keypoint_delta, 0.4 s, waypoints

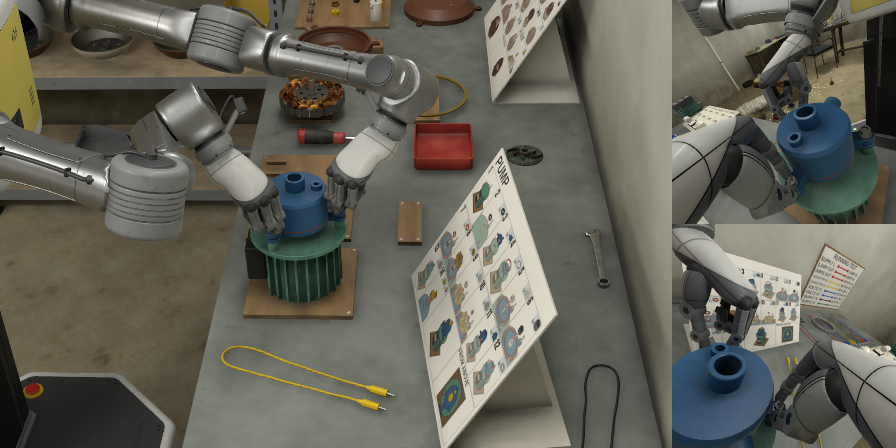R -153 1077 1469, 19 97 11, 62 -3 -78, 3, tips 16 36 134, 20 62 136, 7 48 73, -10 45 65. L -35 1077 1522, -19 98 11, 64 4 77, 2, tips 16 -37 134, 18 -63 135, 7 -48 72, -11 -45 64. Base. Camera 1246, -2 59 81, 100 4 0

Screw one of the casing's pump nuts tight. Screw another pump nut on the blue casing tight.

R500503501496500503502499496t499495500i498503499m500500500r500500500 L500502502501500505496500498t499504500i500499499m500500500r500500500
